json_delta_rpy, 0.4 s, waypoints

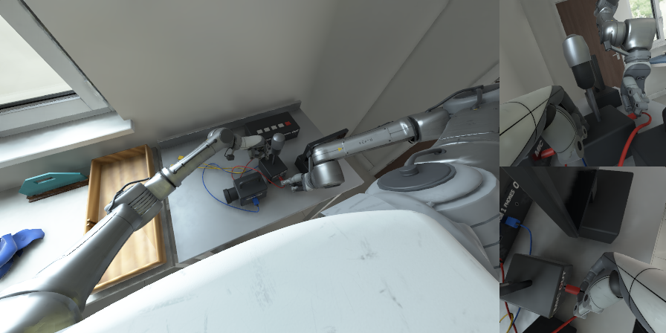R 358 -287 37, 40 71 -58, 4 -64 -77, 0, tips 18 41 123, 19 60 124, 7 47 76, -11 44 68. L 487 -261 81, -32 -41 -86, -6 91 -41, 0, tips 23 -48 87, 19 -52 134, 7 -47 80, -11 -43 72. Base. Head -23 58. Camera 115 -26 696, 49 -20 -85, -38 -92 0

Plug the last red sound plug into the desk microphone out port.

{"right": {"position": {"x": 8.2, "y": 0.6, "z": -0.9}, "rotation": {"roll": 0.1, "pitch": 0.1, "yaw": 0.0}, "thumb": {"thumb_x": 1.0, "thumb_y": 11.1, "thumb_z": -4.1}, "index": {"index_x": 2.1, "index_y": -10.1, "index_z": -5.3}, "middle": {"middle_x": -0.9, "middle_y": -0.3, "middle_z": -3.0}, "ring": {"ring_x": 0.0, "ring_y": 0.0, "ring_z": -2.0}}, "left": {"position": {"x": -3.4, "y": -0.2, "z": -16.5}, "rotation": {"roll": 1.1, "pitch": 0.3, "yaw": -0.2}, "thumb": {"thumb_x": 0.1, "thumb_y": -0.9, "thumb_z": 0.7}, "index": {"index_x": 0.0, "index_y": 3.0, "index_z": -1.0}, "middle": {"middle_x": 0.0, "middle_y": 0.1, "middle_z": 0.0}, "ring": {"ring_x": 0.0, "ring_y": 0.3, "ring_z": 0.5}}, "base": {"forward": 0.2, "left": 0.0, "turn_left": 0.0}}
